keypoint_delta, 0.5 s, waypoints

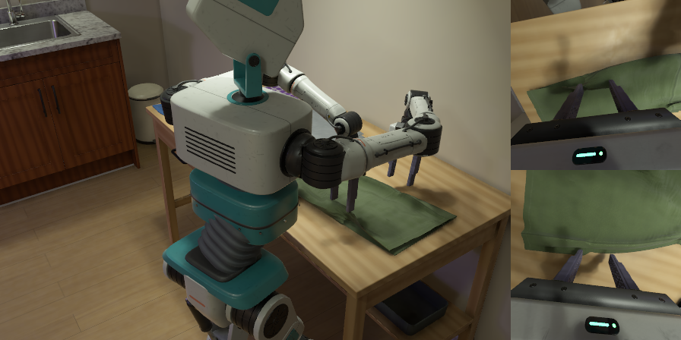R 446 912 1414, -9 99 -9, -65 1 76, 65. L 239 910 1282, 0 100 0, -54 0 84, 63. Base. Camera 1771, -1 53 85, 100 2 0

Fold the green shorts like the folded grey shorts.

R500513497493498492482496482 L486511486500500499500500499 B500500500
